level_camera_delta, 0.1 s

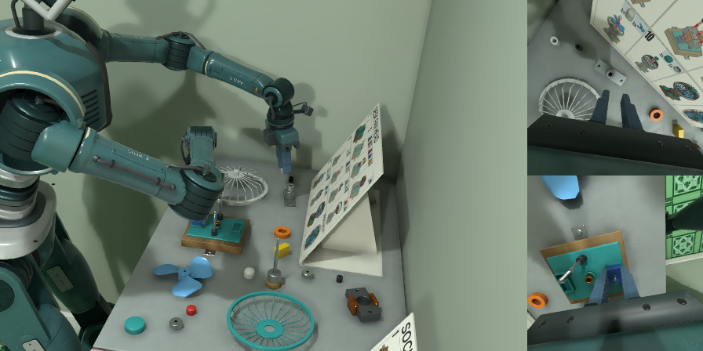R -92 838 1359, 0 100 0, -99 0 14, 21. L 115 770 1536, 16 98 7, 38 0 -93, 22. Base. Camera 882, 4 46 89, 100 -8 0

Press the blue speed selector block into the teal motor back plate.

R500500500500500500479 L500499500 B500500500
